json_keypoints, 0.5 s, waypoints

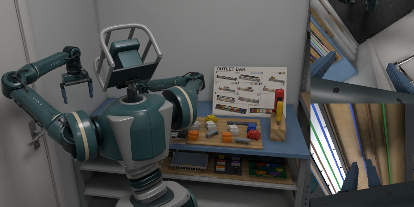R 500 -277 55, -1 0 -100, 73 -68 -1, 18. L 404 104 316, 0 0 -100, 0 100 0, 110. Base. Camera -1005 458 836, 82 -44 -38, -49 -87 -6
{"right": {"points": [500.7, -277.7, 174.7, 485.9, -264.3, 54.9, 513.9, -290.5, 54.6]}, "left": {"points": [403.5, 103.6, 435.6, 403.5, 168.5, 315.6, 403.5, 38.5, 315.6]}, "base": [0.0, 0.0, 0.000]}

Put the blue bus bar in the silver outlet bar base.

{"right": {"points": [500.3, -285.5, 153.6, 486.6, -273.0, 33.7, 512.4, -297.2, 33.4]}, "base": [0.0, -0.2, 0.000]}
